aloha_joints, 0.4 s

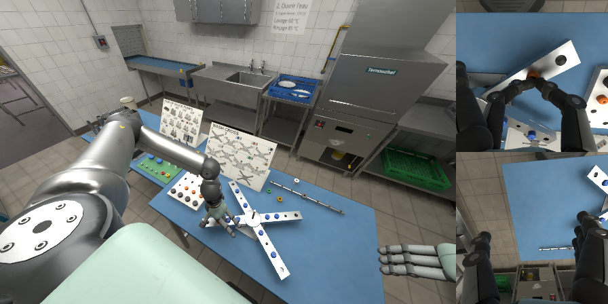R joints 139 62 -133 131 -78 17 62, 396 -323 336, 0 0 -100, 0 100 0, 126, tips 0 -75 145, 23 74 147, 0 74 147, -23 74 147. L joints 81 54 -117 124 -59 -21 60, 354 227 90, 0 -8 -100, 7 99 -8, 0, tips 0 13 143, 23 -96 135, 0 -2 141, -23 -97 134. Torso joints 914. Base. Head 30 43. Camera 124 41 785, 63 37 -69, 50 -86 0
[1.420, 0.942, -2.039, 2.170, -1.035, -0.369, 1.054, 0.00, 0.000, 0.013, 0.143, 0.023, -0.096, 0.135, 0.000, -0.002, 0.141, -0.023, -0.097, 0.134, 2.428, 1.086, -2.329, 2.290, -1.357, 0.293, 1.088, 1.00, 0.000, -0.075, 0.145, 0.023, 0.074, 0.147, 0.000, 0.074, 0.147, -0.023, 0.074, 0.147, 0.914, 0.000, 0.000, 0.000, 0.528, 0.757]

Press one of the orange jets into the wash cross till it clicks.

[1.436, 0.952, -2.031, 2.191, -1.055, -0.359, 1.070, 0.14, 0.000, 0.022, 0.145, 0.023, -0.100, 0.132, 0.000, -0.018, 0.146, -0.023, -0.100, 0.131, 2.430, 1.087, -2.328, 2.291, -1.359, 0.294, 1.088, 1.00, 0.000, -0.075, 0.145, 0.023, 0.074, 0.147, 0.000, 0.074, 0.147, -0.023, 0.074, 0.147, 0.913, 0.000, 0.000, 0.000, 0.528, 0.757]
